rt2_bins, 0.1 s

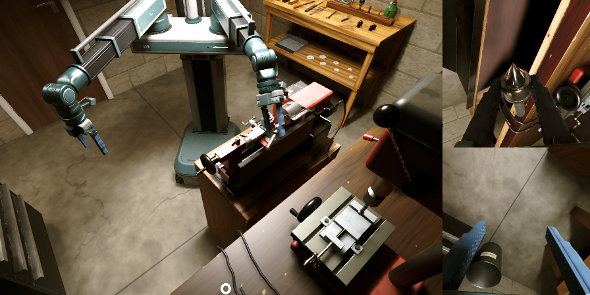R 745 -232 277, 0 0 -100, 31 95 0, 80. L 684 416 338, 62 24 -75, 29 81 50, 37. Camera 1275 336 942, -64 -12 -76, -12 99 -5

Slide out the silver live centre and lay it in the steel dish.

0 128 128 128 128 128 128 0 135 140 129 123 126 140 255
